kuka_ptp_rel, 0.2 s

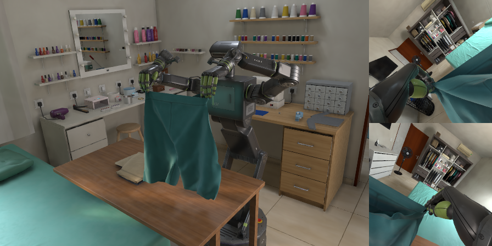R joints 110 29 -71 86 -123 80 -122, 613 -97 1329, 41 12 -91, 91 -3 41, 0, tips 16 53 122, 24 56 127, 5 44 123, -13 47 122, -28 49 109. L joints 133 46 -103 88 78 -60 43, 608 232 1342, 43 -2 -90, -90 8 -43, 0, tips 14 -46 124, 22 -54 127, 2 -47 125, -12 -46 121, -28 -49 109. Torso joints 457. Base. Camera 1557 911 1644, -72 -61 -34, -63 78 -5

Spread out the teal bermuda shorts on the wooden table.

R: PTP_REL {A1 0.43, A2 -0.57, A3 -0.45, A4 -0.75, A5 -0.91, A6 0.12, A7 -0.25}
L: PTP_REL {A1 -0.25, A2 -0.82, A3 -0.62, A4 -0.41, A5 -1.79, A6 -1.30, A7 3.66}
